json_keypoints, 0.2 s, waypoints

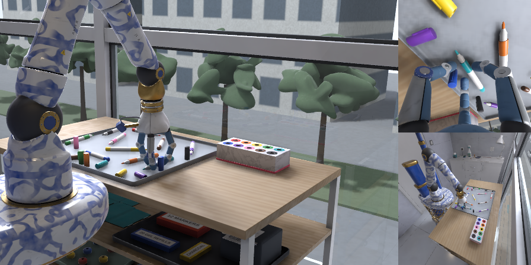R 419 43 804, 7 1 -100, 76 64 6, 33, tips 0 -26 146, 20 12 146, -21 12 146. Base. Camera -383 -937 1222, 68 69 -25, 71 -70 2
{"arm": {"points": [411.0, 41.5, 923.6, 399.0, 26.3, 802.2, 439.3, 60.2, 805.5], "thumb": [0.0, -25.5, 146.4], "index": [20.4, 11.8, 146.0], "middle": [-20.8, 11.9, 146.0]}, "base": [0.0, 0.0, 0.000]}

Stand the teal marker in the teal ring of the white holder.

{"arm": {"points": [410.9, 41.5, 916.4, 397.0, 24.7, 794.8, 441.3, 62.0, 798.5], "thumb": [0.0, -26.8, 147.2], "index": [23.0, 13.5, 146.9], "middle": [-23.9, 13.5, 147.0]}}
